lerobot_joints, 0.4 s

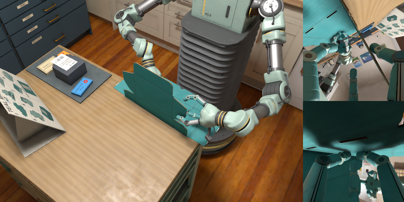R joints 47 42 -67 115 -146 52 120, 512 -50 21, 46 64 -61, -54 75 38, 14, tips 0 -14 146, 13 8 147, -13 8 146. L joints 50 33 -32 72 -99 99 -11, 568 131 122, 0 -93 -38, 100 0 2, 74, tips 0 46 147, 39 -22 147, -38 -22 147. Torso joints 316. Base. Camera 1214 442 1031, -51 -38 -77, -59 81 -1
{"right_j1.pos": 47.4, "right_j2.pos": 42.4, "right_j3.pos": -66.6, "right_j4.pos": 115.3, "right_j5.pos": -145.9, "right_j6.pos": 51.7, "right_j7.pos": 120.1, "right_grip.pos": 10, "right_thumb_x.pos": 0.0, "right_thumb_y.pos": -14.4, "right_thumb_z.pos": 146.0, "right_index_x.pos": 12.7, "right_index_y.pos": 8.2, "right_index_z.pos": 146.6, "right_middle_x.pos": -12.9, "right_middle_y.pos": 7.9, "right_middle_z.pos": 146.3, "left_j1.pos": 49.6, "left_j2.pos": 32.9, "left_j3.pos": -31.6, "left_j4.pos": 72.3, "left_j5.pos": -99.3, "left_j6.pos": 98.8, "left_j7.pos": -10.5, "left_grip.pos": 52, "left_thumb_x.pos": 0.0, "left_thumb_y.pos": 45.8, "left_thumb_z.pos": 146.5, "left_index_x.pos": 38.9, "left_index_y.pos": -22.3, "left_index_z.pos": 146.6, "left_middle_x.pos": -38.3, "left_middle_y.pos": -22.1, "left_middle_z.pos": 146.8, "t1.pos": 315.7, "forward.pos": 0.0, "left.pos": 0.0, "turn_left.pos": 0.0}

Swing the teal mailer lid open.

{"right_j1.pos": 49.0, "right_j2.pos": 42.2, "right_j3.pos": -67.0, "right_j4.pos": 116.0, "right_j5.pos": -145.6, "right_j6.pos": 55.1, "right_j7.pos": 120.3, "right_grip.pos": 25, "right_thumb_x.pos": 0.0, "right_thumb_y.pos": -27.2, "right_thumb_z.pos": 150.2, "right_index_x.pos": 33.8, "right_index_y.pos": 11.2, "right_index_z.pos": 151.7, "right_middle_x.pos": -13.1, "right_middle_y.pos": 8.2, "right_middle_z.pos": 146.4, "left_j1.pos": 47.0, "left_j2.pos": 38.2, "left_j3.pos": -30.2, "left_j4.pos": 79.3, "left_j5.pos": -100.4, "left_j6.pos": 96.5, "left_j7.pos": -0.9, "left_grip.pos": 52, "left_thumb_x.pos": 0.0, "left_thumb_y.pos": 45.5, "left_thumb_z.pos": 146.5, "left_index_x.pos": 39.2, "left_index_y.pos": -22.6, "left_index_z.pos": 146.6, "left_middle_x.pos": -38.6, "left_middle_y.pos": -22.4, "left_middle_z.pos": 146.9, "t1.pos": 315.2, "forward.pos": 0.0, "left.pos": 0.1, "turn_left.pos": 0.0}
